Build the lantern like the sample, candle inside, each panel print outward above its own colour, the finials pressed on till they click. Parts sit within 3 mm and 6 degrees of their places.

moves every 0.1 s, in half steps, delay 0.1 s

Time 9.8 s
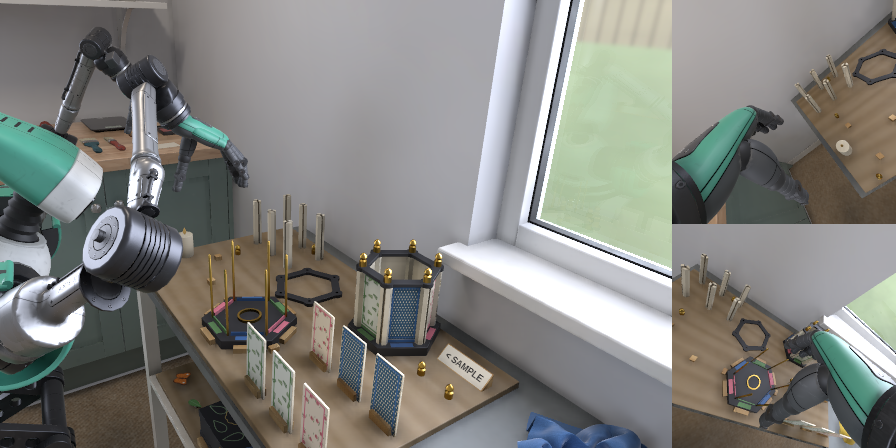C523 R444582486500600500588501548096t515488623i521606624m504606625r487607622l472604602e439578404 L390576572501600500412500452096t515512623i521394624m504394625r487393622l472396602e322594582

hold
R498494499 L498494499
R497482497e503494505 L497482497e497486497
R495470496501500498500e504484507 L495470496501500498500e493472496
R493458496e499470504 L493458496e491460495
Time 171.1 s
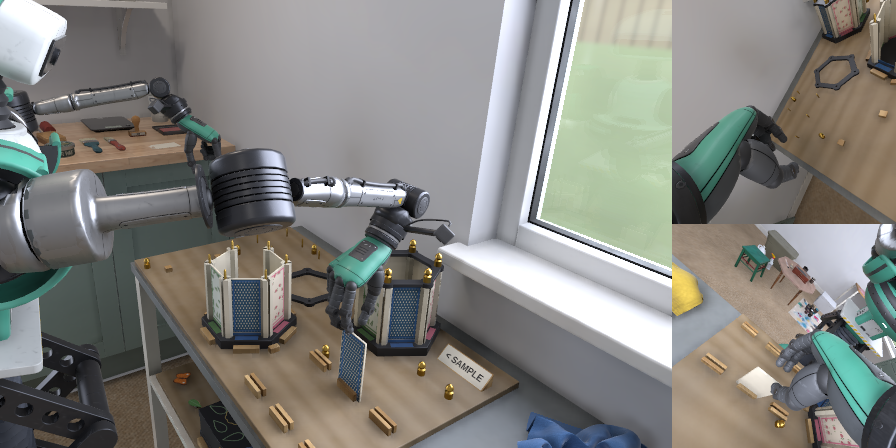C523 R514622435493600496426492433023t515528624i523566625m506566625r490540566l479539559e478556401 L420602576500600500400500499020t515478624i515428625m506457574r491460566l478461559e321566546

R502524499504500495500
R503534497504500495500i500496500
R501534498t500501500i500501500m499500500
R499524498501498498500t500505499i500498500m500498500r500500499l500500499
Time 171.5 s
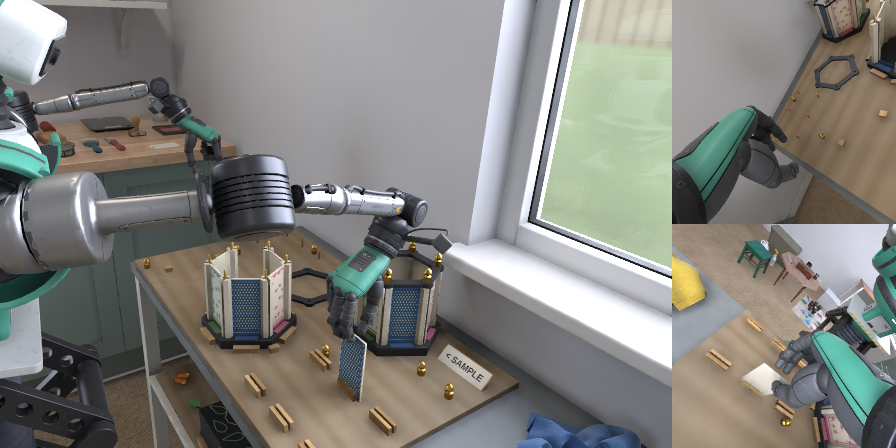C523 R514627435496600497426495433016t515531624i523563625m506562625r490540566l479539559e478557400 L420602576500600500400500499020t515478624i515428625m506457574r491460566l478461559e321566546

R500512500t500499500i500501500m500501500r499500500l500500501
Rt500503499i500498499m500498499r500500499l500500499
Rt500499501i500499501m500500501r500500501l500500501
Rt500501500i500499500m500499500
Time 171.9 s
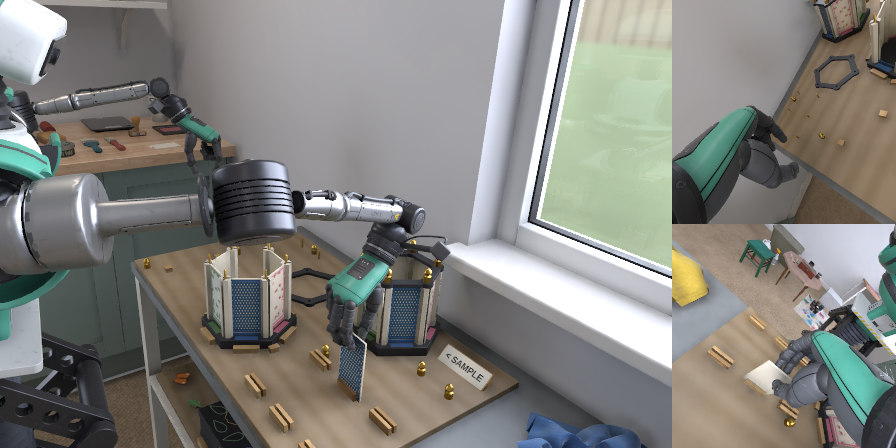C523 R514630435497600497426496432014t515533624i523562625m506562625r490540566l479539559e478559400 L420602576500600500400500499020t515478624i515428625m506457574r491460566l478461559e321566546

Rt500505499i500498500m500497500r500501498l500500499
Rt500499500i500499500m501500500r500501500l501500500
Rt500507499i498494498m499497500l501500500
Rt500506499m499497500r500500501l500500501
Ri498494498m499497500
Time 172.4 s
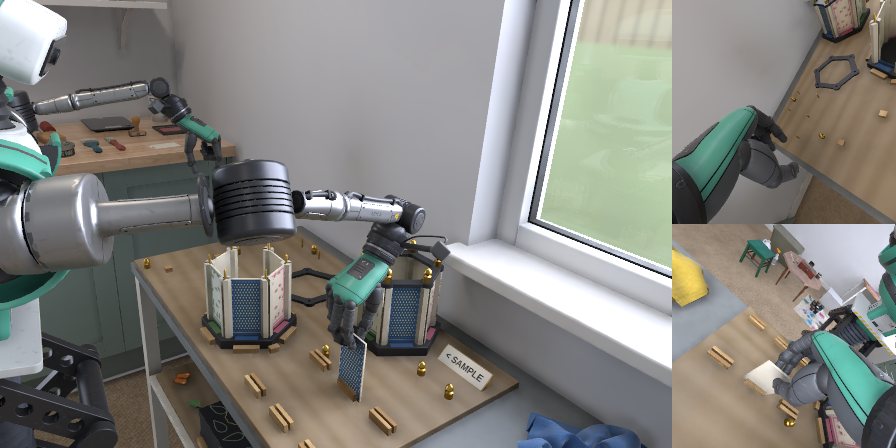C523 R514630435497600497426496432007t515537623i522558624m506560625r490541566l479539559e478559400 L420602576500600500400500499020t515478624i515428625m506457574r491460566l478461559e321566546

Rt501507499i499495499m499497500
Ri500495498m499496499
Ri500494498m499496499
Rt501508498m499496499
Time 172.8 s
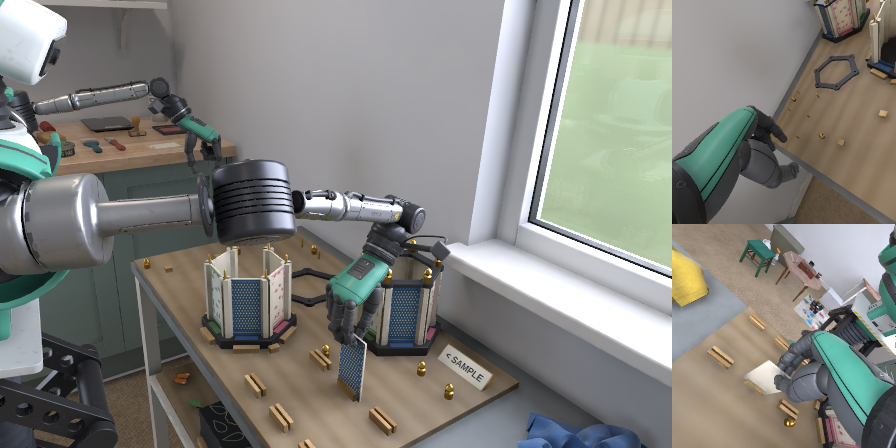C523 R514630435497600497426496432000t516541623i521556624m505556625r490541566l479539560e478559400 L420602576500600500400500499020t515478624i515428625m506457574r491460566l478461559e321566546

Rm500496499
Rm500495498
Ri499494498
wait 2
R498492499
R498480499500502500500
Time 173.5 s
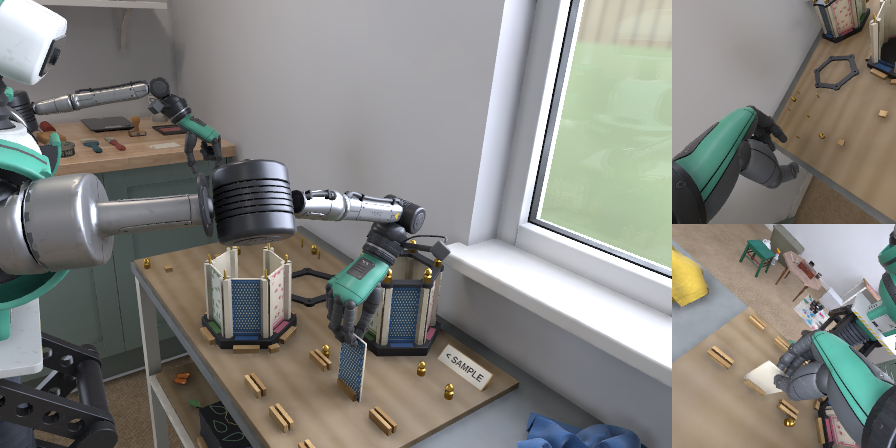C523 R514630435497600497426496432000t516541624i521555624m504553624r490541566l479539560e478559400 L420602576500600500400500499020t515478624i515428625m506457574r491460566l478461559e321566546

R497462503500504500500
R493450510500510500500e495472496
R480438526500522500500e495468503
R466434540500538500500e496472499
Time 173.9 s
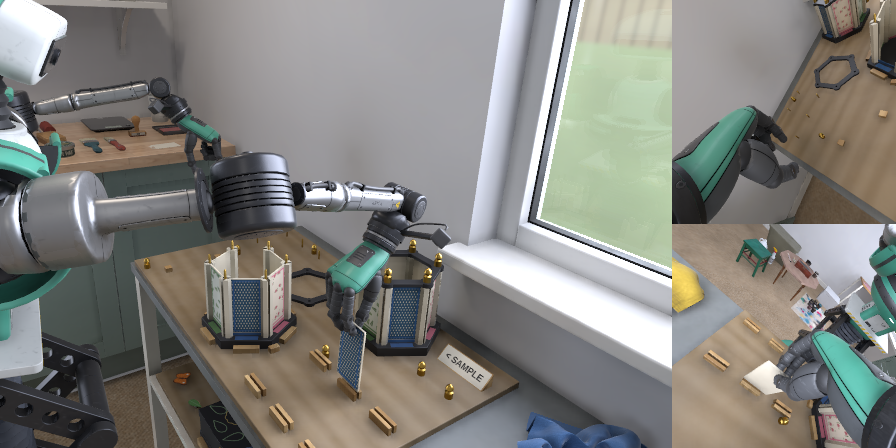C523 R513621436497600498423496437000t516541624i521555624m504553624r490541566l479539560e478554399 L420602576500600500400500499020t515478624i515428625m506457574r491460566l478461559e321566546

R453434555502552501500e497474495
R446434564502562501500e498474491
R442434571502568501500e496470484
R440434572502568501500e498472479
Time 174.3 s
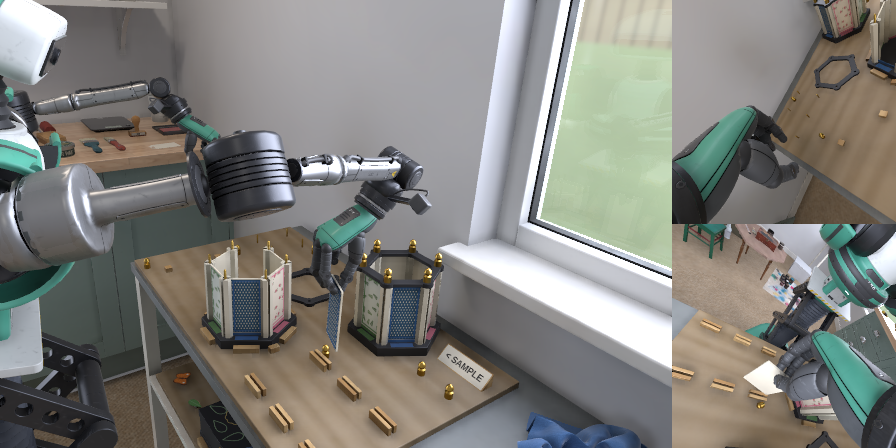C523 R503608448497600499405496470000t516541624i521555624m504553624r490541566l479539560e477548397 L420602576500600500400500499020t515478624i515428625m506457574r491460566l478461559e321566546

R440432572502568501500e501480473
R440434572501570502500e500492465
R442436571501570502500e505500462
R442438573502570501500e506506466 Le500504500
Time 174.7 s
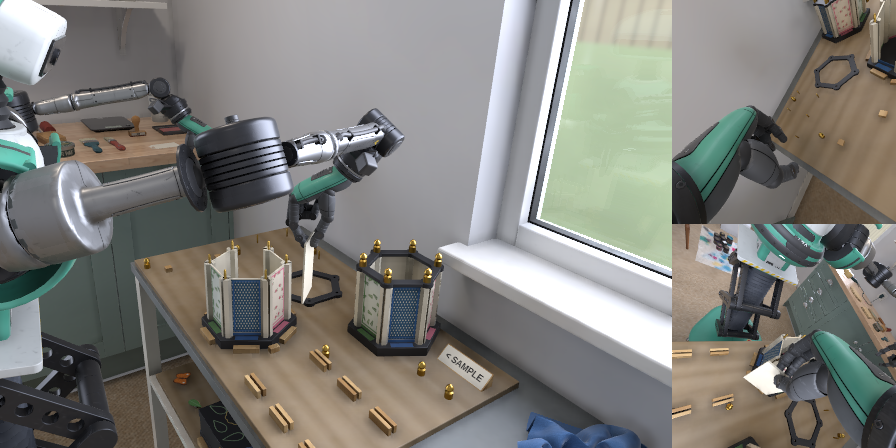C523 R492596462497600500401497513000t516541624i521555624m504553624r490541566l479539560e477545393 L420602576500600500400500499020t515478624i515428625m506457574r491460566l478461559e321566546

R440450572502570501500e504510470 Le500500500
R439458574504570501500
R439476574504570499500
R439488574504568499500
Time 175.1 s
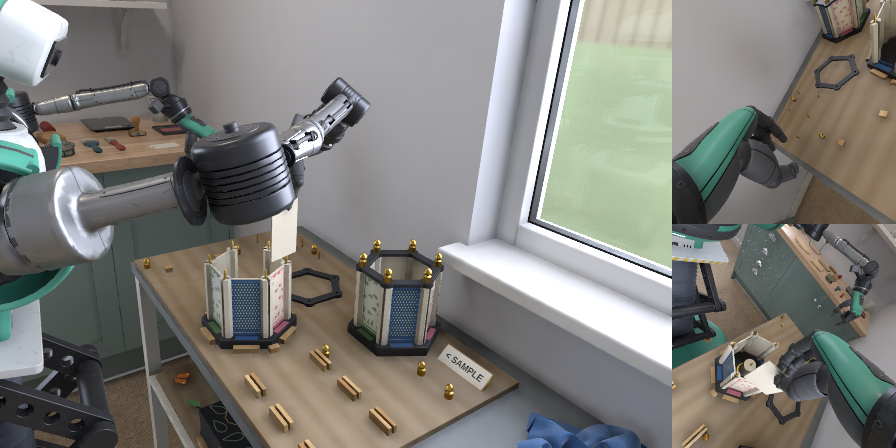C523 R478584479497600502423497564000t516541624i521555624m504553624r490541566l479539560e477543387 L420602576500600500400500499020t515478624i515428625m506457574r491460566l478461559e321566546

R441496575502568501500e484456504
R442500573502566501500e477442516
R449506562502558499500e473440521
R459510549504546499500e474450526
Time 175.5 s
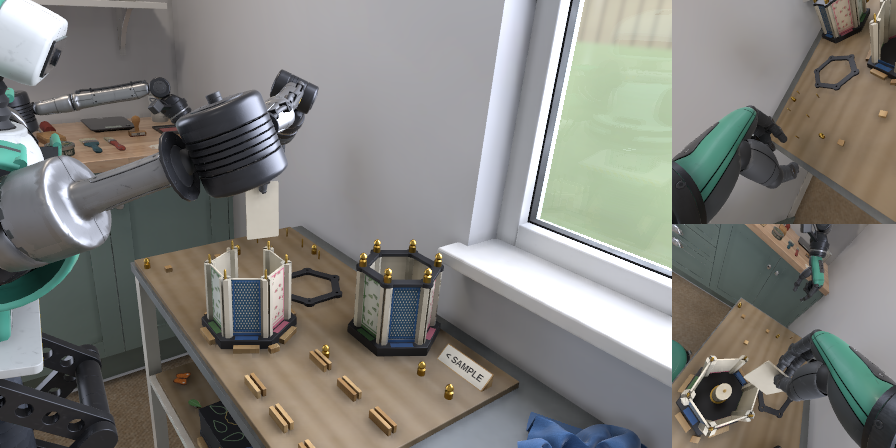C523 R468584492498600502456497590000t516541624i521555624m504553624r490541566l479539560e474536389 L420602576500600500400500499020t515478624i515428625m506457574r491460566l478461559e321566546

R475510530502528499500
R487512515502514501500
hold
hold
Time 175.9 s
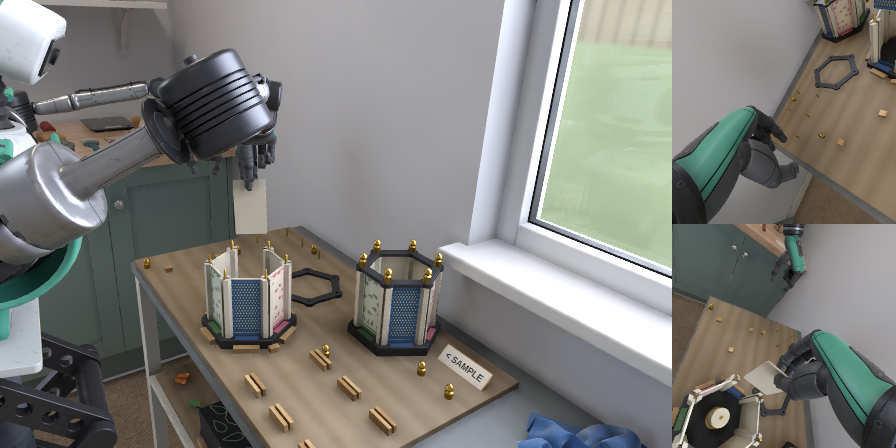C523 R461586499499600503478497598000t516541624i521555624m504553624r490541566l479539560e470528393 L420602576500600500400500499020t515478624i515428625m506457574r491460566l478461559e321566546

R500500500501500498500
hold
hold
R501502496499498502500
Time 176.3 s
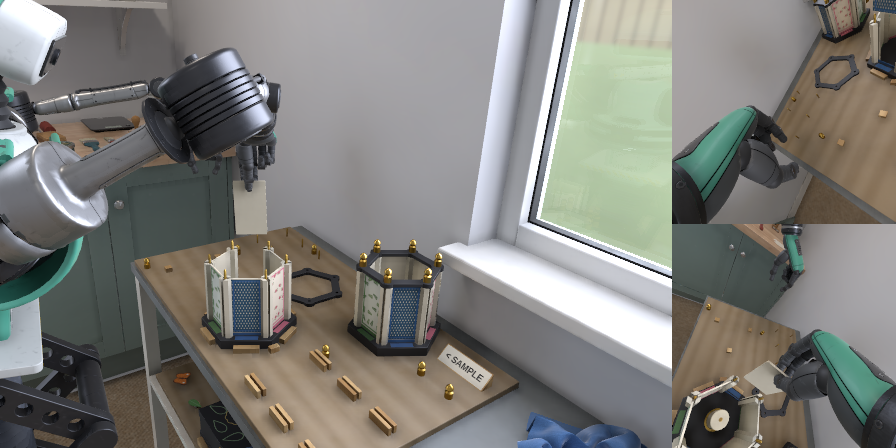C523 R461586500500600504479496598000t516541624i521555624m504553624r490541566l479539560e470528393 L420602576500600500400500499020t515478624i515428625m506457574r491460566l478461559e321566546

R502506492
R503514490499498502500
R502520492499498502500
R501524496
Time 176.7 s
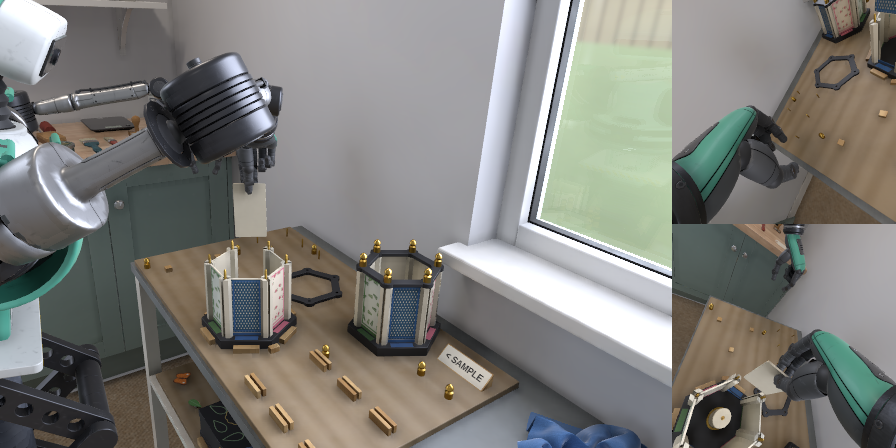C523 R462588498499600503478497597000t516541624i521555624m504553624r490541566l479539560e471530392 L420602576500600500400500499020t515478624i515428625m506457574r491460566l478461559e321566546

R501526498
R501522498
R500518500
R498512499
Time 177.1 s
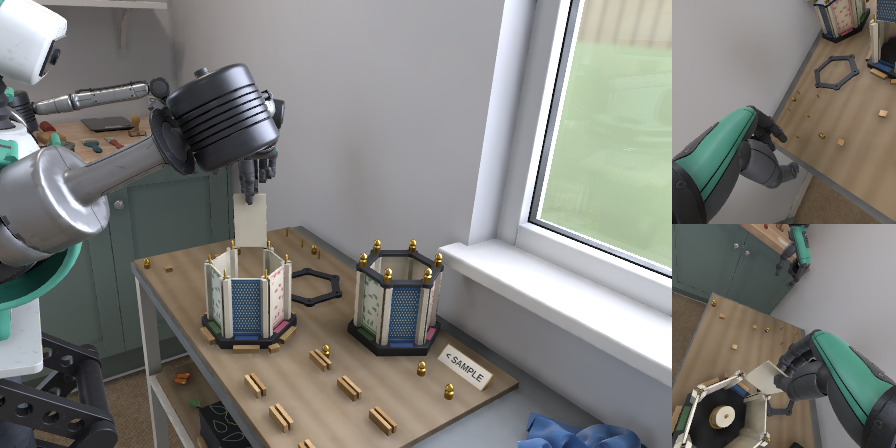C523 R462593498498600503477497597000t516541624i521555624m504553624r490541566l479539560e472532392 L420602576500600500400500499020t515478624i515428625m506457574r491460566l478461559e321566546

R498508499
hold
hold
hold
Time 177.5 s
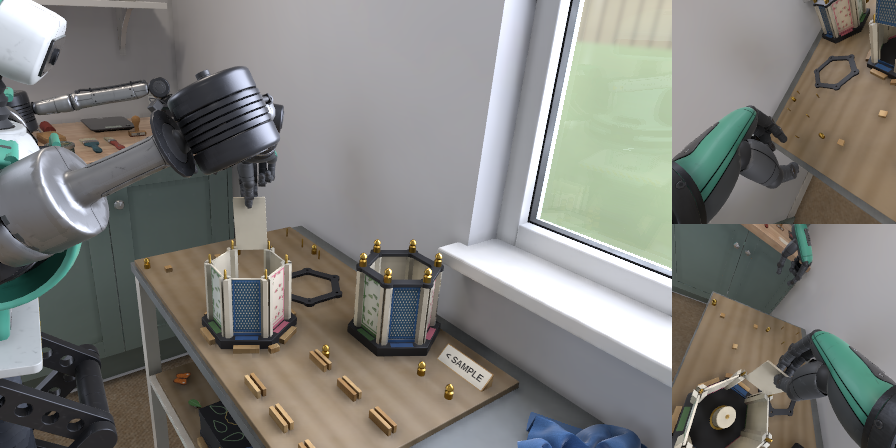C523 R462594498498600503477496597000t516541624i521555624m504553624r490541566l479539560e472532392 L420602576500600500400500499020t515478624i515428625m506457574r491460566l478461559e321566546

R500500500e498496501
R500494500e498496499
R500484500e496492499
R500474500e497492497
R500472500e496492499
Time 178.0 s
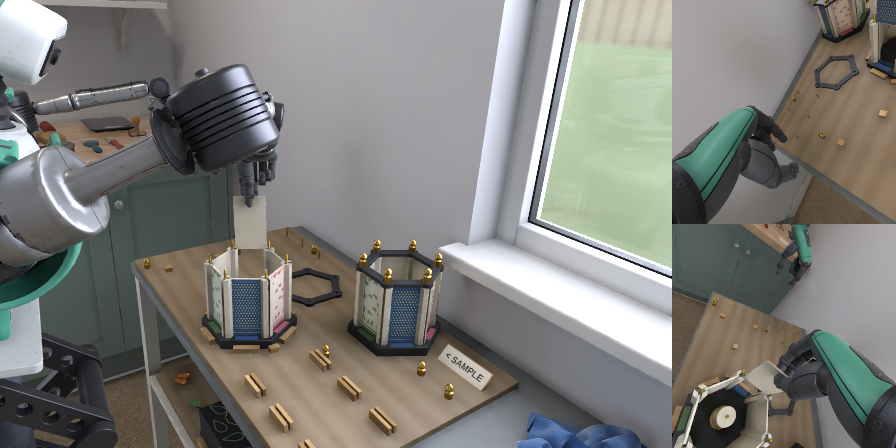C523 R462593498498600503477497597000t516541624i521555624m504553624r490541566l479539560e472531392 L420602576500600500400500499020t515478624i515428625m506457574r491460566l478461559e321566546

R500472500e497494495
R501480498e497494497
R500486500e499498496
R500494500e500500500
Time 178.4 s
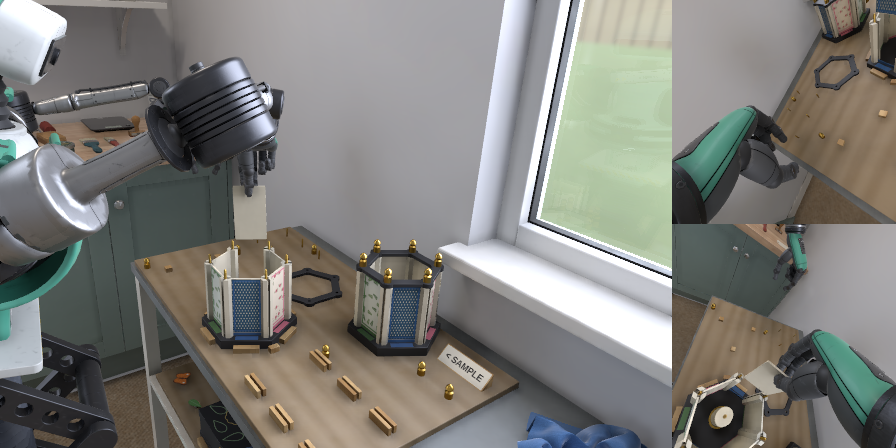C523 R462588498498600503477497597000t516541624i521555624m504553624r490541566l479539560e471530391 L420602576500600500400500499020t515478624i515428625m506457574r491460566l478461559e321566546

Re500500500
hold
hold
R500504500499498502500
R502512499501498504500
